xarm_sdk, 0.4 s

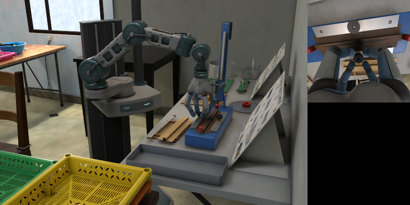R 471 205 91, 0 0 -100, -23 -97 1, 38, tips 0 -29 158, 28 0 158, 0 29 157, -29 0 158. Base. Camera 1571 -578 613, -84 43 -33, 46 89 -2
arm.set_servo_cartesian([470.8, 205.3, 91.5, 179.7, 0.1, -13.3])
arm.set_gripper_position(203)
arm.move_thumb(0.0, -28.7, 157.7)
arm.move_index(28.3, 0.0, 157.8)
arm.move_middle(0.0, 28.5, 157.3)
arm.move_ring(-28.5, 0.0, 157.8)
base.move(0.0, 0.0, 0.0)

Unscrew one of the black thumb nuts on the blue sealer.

arm.set_servo_cartesian([470.9, 205.6, 92.3, 179.7, 0.1, -8.9])
arm.set_gripper_position(116)
arm.move_thumb(0.0, -20.0, 157.6)
arm.move_index(18.0, 0.0, 157.8)
arm.move_middle(0.0, 20.0, 157.3)
arm.move_ring(-18.2, 0.0, 157.8)
base.move(0.2, 0.0, 0.0)
